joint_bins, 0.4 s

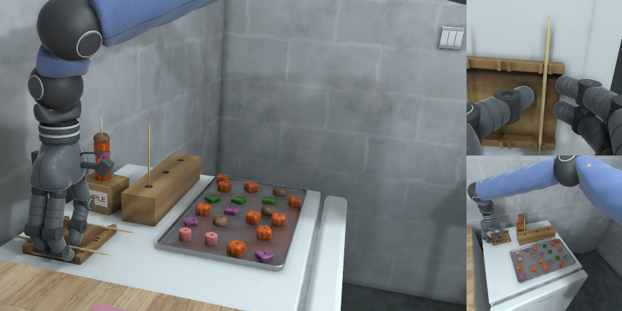R joints 100 1 -126 59 -63 26 70, 954 45 27, 0 0 -100, 14 99 0, 22, tips 0 -23 176, 15 21 178, -15 21 178. Torso joints 712. Base. Camera 625 708 419, 8 -95 -31, -99 -11 6

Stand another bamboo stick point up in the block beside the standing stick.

128 128 128 128 128 128 128 21 128 132 128 128 124 128 128 125 128 128 128 128 128
